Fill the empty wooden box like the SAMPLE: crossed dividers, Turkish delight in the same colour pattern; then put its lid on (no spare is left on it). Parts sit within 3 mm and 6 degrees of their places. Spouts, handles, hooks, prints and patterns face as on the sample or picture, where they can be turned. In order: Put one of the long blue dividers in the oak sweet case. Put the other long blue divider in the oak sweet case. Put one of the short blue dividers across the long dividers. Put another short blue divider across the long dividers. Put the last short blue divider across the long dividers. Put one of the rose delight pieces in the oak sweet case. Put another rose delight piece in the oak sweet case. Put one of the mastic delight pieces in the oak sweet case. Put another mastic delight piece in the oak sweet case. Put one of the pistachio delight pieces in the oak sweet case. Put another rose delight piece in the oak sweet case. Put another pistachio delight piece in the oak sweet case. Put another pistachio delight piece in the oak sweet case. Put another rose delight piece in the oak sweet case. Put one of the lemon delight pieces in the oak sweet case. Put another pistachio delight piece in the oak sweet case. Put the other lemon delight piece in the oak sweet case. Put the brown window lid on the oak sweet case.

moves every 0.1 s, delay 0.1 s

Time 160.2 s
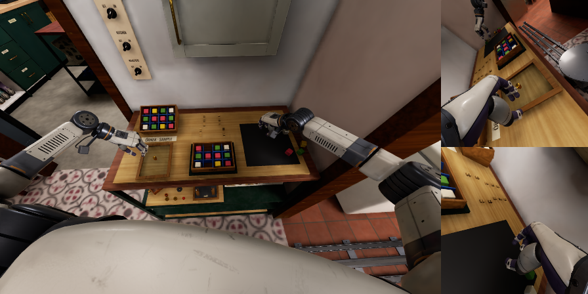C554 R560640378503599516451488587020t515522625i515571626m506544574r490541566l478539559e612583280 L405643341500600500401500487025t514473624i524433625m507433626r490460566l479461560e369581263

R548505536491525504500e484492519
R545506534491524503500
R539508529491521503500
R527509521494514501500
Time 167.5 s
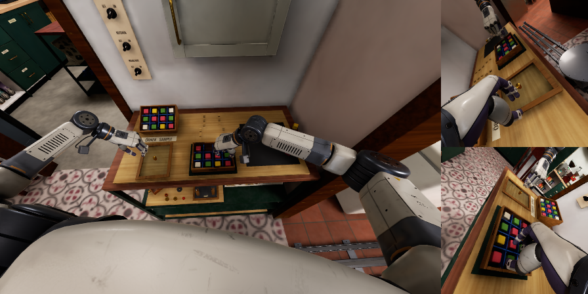C554 R510639339508599512404504529022t515521624i515572625m506544571r490540565l478539558e601586287 L405643341500600500401500487025t514473624i524433625m507433626r490460566l479461560e368581263

R564499517509527495500m500500502
R564499517508528495500m500500502l500500501
R564500517508528495500m500500502e525497475
R564501518507528494500
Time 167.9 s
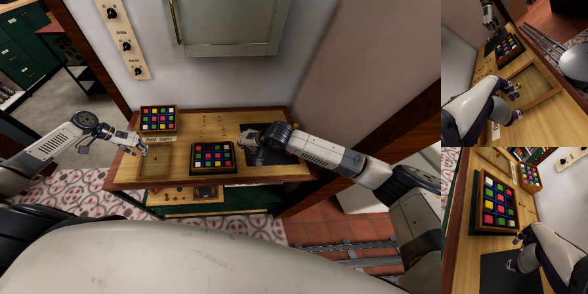C554 R536639346520596519422504563022t515521624i515573625m506544573r490540566l478539559e614586276 L405643341500600500401500487025t514473624i524433625m507433626r490460566l479461560e369581263

R564501518506528494500m500500501
R563502518505528494500
R564502519504528493500
R563503519504527492500
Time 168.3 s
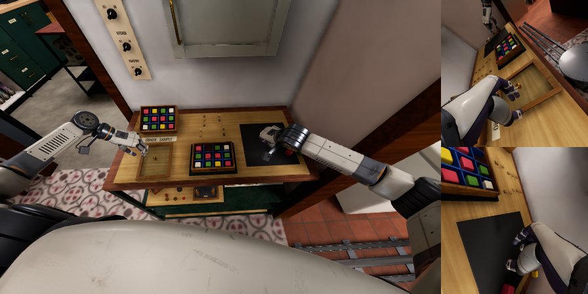C554 R562640353534593515452504588022t515521624i515573625m506544574r490540566l478539560e619586269 L405643341500600500401500487025t514473624i524433625m507433626r490460566l479461560e369581263

R563503520504527491500e502499499
R563505519503527491500e499499503
R563505520502527490500e495500507
R562507519502527490500e491502511
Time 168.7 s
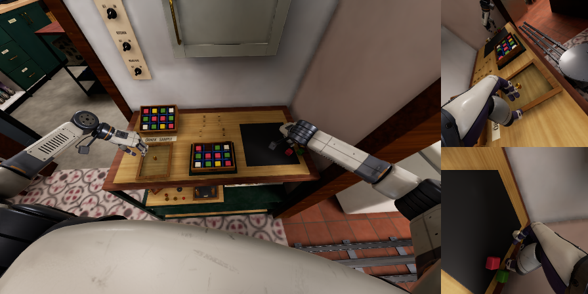C554 R588641360548588503488503599022t515521624i515573625m506544574r490540566l478539560e619586270 L405643341500600500401500487025t514473624i524433625m507433626r490460566l479461560e369581263

R554508517502525490500e487503514
R545509514502522490500
R531509510501515493500
R518509506501507496500
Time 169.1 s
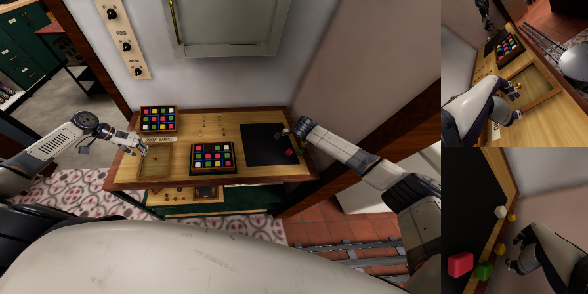C554 R607644365557581489518501598022t515521624i515573625m506544574r490540566l478539560e614587275 L405643341500600500401500487025t514473624i524433625m507433626r490460566l479461560e369581263

R508506503
hold
hold
hold
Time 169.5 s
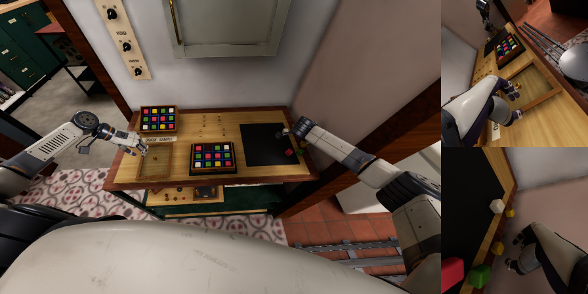C554 R609646366558581489519500598022t515521624i515573625m506544574r490540566l478539560e614588275 L405643341500600500401500487025t514473624i524433625m507433626r490460566l479461560e369581263

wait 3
R499505500
R498511500
R498517500500502500500
R499518501500503500500
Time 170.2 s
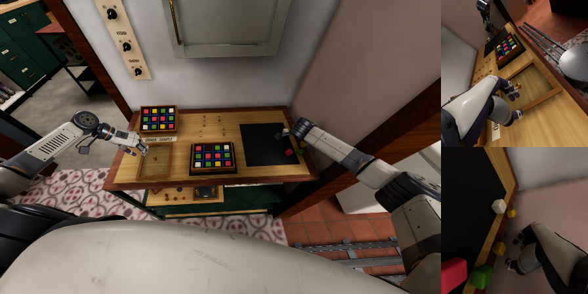C554 R608648366558581489519500598022t515521624i515573625m506544574r490540566l478539560e612589275 L405643341500600500401500487025t514473624i524433625m507433626r490460566l479461560e369581263

R501517501
R500514500500501500500t500505500i500495500
R500508499
Rt500505500i500495500
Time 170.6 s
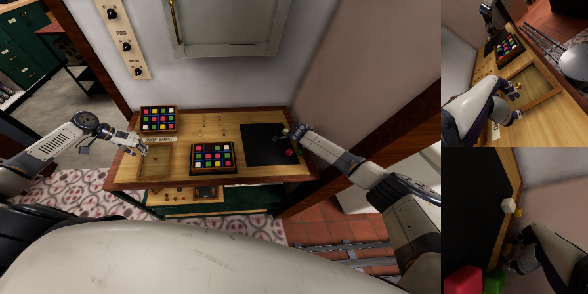C554 R608654366558581487522500598018t515524624i515570625m506544574r490540566l478539560e610592276 L405643341500600500401500487025t514473624i524433625m507433626r490460566l479461560e369581263

Rt500504500i500494500
Rt500504500i500494500
Rt500504500i500497500
Rt501504499i501496499r500500499
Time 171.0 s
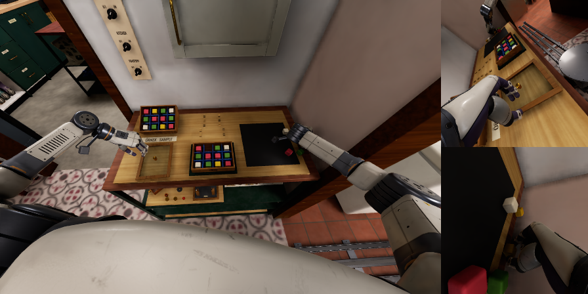C554 R608655366558581487522500598012t515528625i515566626m507544574r490540566l478539560e610592276 L405643341500600500401500487025t514473624i524433625m507433626r490460566l479461560e369581263

Rt501506498i501494498m500500497r500500497l501500497
hold
R500497501t500507498i501492498m500500497r500500497
R500492501t500507499i501493499m500500497r500500497l500500498
R500484500m500500497l500501498
